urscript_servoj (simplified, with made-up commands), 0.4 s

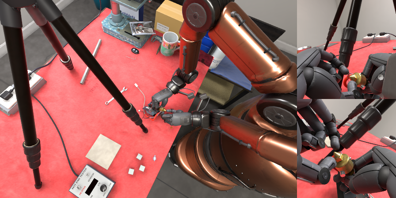R joints 106 47 0 126 -81 -69 26, 121 -476 814, 58 19 -79, 61 -74 28, 0, tips 13 45 100, 19 35 103, 4 30 98, -8 37 47. L joints -60 94 24 96 10 -65 7, 118 -449 858, -15 -74 -65, -79 48 -37, 7, tips 15 -25 91, 15 -54 92, 5 -36 62, -8 -34 55. Torso joints 137. Camera 358 -435 1466, -38 -15 -91, -49 87 6
right: servoj([1.8498, 0.8123, 0.0023, 2.1989, -1.4167, -1.2049, 0.4528])
right: rq_move(255)
right: set_thumb([0.013, 0.045, 0.100])
right: set_index([0.019, 0.035, 0.103])
right: set_middle([0.004, 0.030, 0.098])
right: set_ring([-0.008, 0.037, 0.047])
left: servoj([-1.0395, 1.6342, 0.4166, 1.6706, 0.1756, -1.1359, 0.1307])
left: rq_move(232)
left: set_thumb([0.015, -0.025, 0.091])
left: set_index([0.015, -0.054, 0.092])
left: set_middle([0.005, -0.036, 0.062])
left: set_ring([-0.008, -0.034, 0.055])
set_torso([0.137])

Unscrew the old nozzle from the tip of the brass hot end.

right: servoj([1.8503, 0.8112, 0.0022, 2.1988, -1.4185, -1.2061, 0.4547])
right: set_thumb([0.021, 0.069, 0.083])
right: set_index([0.012, 0.021, 0.094])
right: set_middle([0.004, 0.026, 0.095])
right: set_ring([-0.008, 0.036, 0.047])
left: servoj([-1.0955, 1.6312, 0.1347, 1.5984, -0.4397, -1.1687, 0.0071])
left: set_middle([0.005, -0.036, 0.063])
